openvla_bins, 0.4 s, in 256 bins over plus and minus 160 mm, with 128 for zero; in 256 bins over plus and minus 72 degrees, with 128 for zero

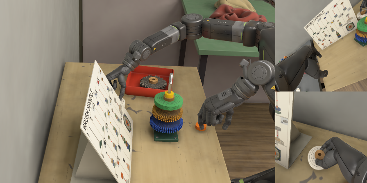R -98 26 1847, -2 100 2, -100 -2 -7, 20, tips 16 22 124, 15 71 125, 6 44 65, -10 41 57, -22 41 52. L 228 104 1379, -5 85 52, 100 2 7, 36, tips 15 -12 124, 15 -81 125, 6 -44 74, -10 -40 66, -22 -39 59. Base. Camera 1027, 6 -86 -51

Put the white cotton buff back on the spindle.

144 77 88 128 128 128 14 128 128 128 128 128 128 128 129 127 127 130 127 128 129 127 128 128 128 128 128 128 94 128 128 128 128 128 128 128 128 128 128 128 128 128 128 128 128 128 128
